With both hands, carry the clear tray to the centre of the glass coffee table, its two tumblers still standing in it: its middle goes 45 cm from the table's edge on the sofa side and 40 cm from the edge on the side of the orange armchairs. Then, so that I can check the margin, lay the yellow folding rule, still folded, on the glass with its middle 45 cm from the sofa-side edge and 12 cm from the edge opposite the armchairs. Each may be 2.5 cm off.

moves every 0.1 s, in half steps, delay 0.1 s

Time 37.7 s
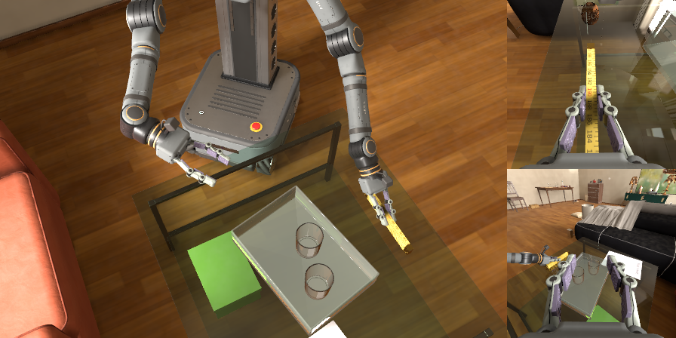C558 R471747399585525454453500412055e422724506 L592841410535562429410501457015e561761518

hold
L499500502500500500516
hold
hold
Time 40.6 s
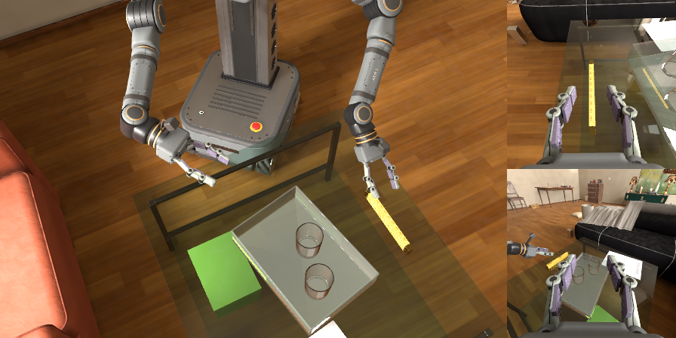C558 R471747399585525454453500412055e422724506 L587814421535562429410501456056e586739530

hold
L501496503
hold
hold
L499496502
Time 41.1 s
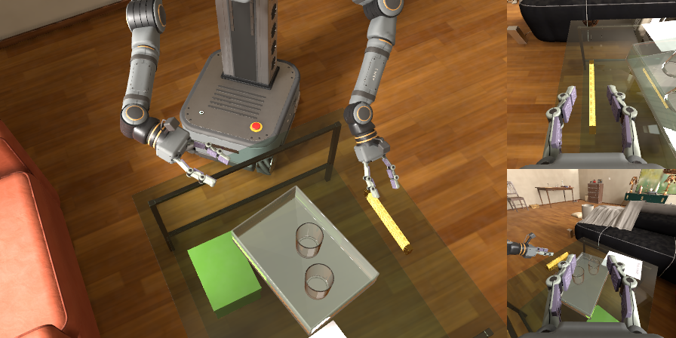C558 R471747399585525454453500412055e422724506 L587814422535562429410501456056e586738530

hold
hold
hold
hold
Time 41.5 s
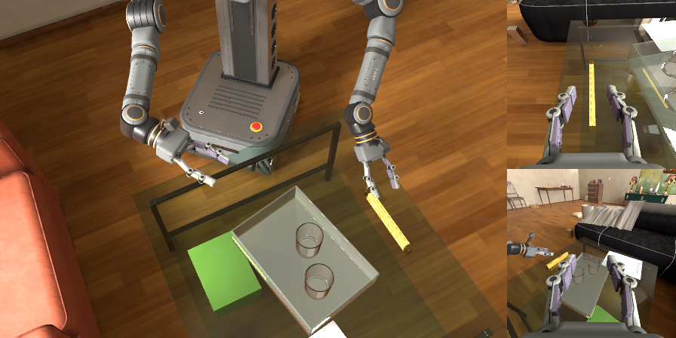C558 R471747399585525454453500412055e422724506 L587814421535562429410501456056e586738530

hold
hold
hold
hold
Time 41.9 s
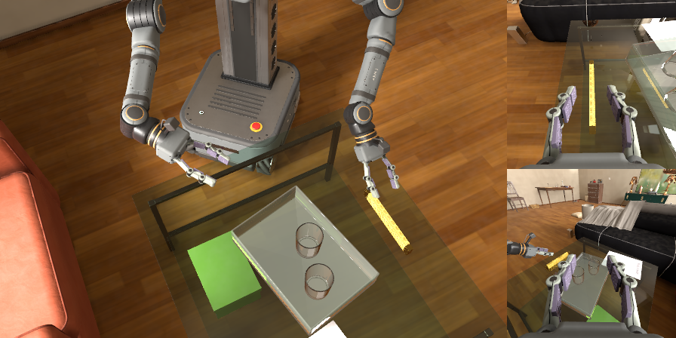C558 R471747399585525454453500412055e422724506 L587814421535562429410501456056e586738530

done
